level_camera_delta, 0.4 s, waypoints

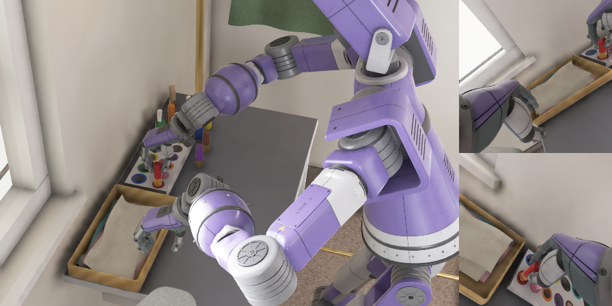R -133 1195 1403, 0 100 0, -97 0 25, 12, tips 15 33 125, 24 61 125, 6 60 126, -10 43 56. L -100 1162 1100, 0 100 1, 97 1 -25, 42, tips 15 -18 124, 21 -75 125, 4 -75 125, -12 -76 122. Base. Camera 1281, 3 63 78, 100 -4 0

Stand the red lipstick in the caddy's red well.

R501507500500500501488t501511497i499494498m500495498r500500500 L499500500500500501501t500500501i500500501m500500500r500500500 B500500500
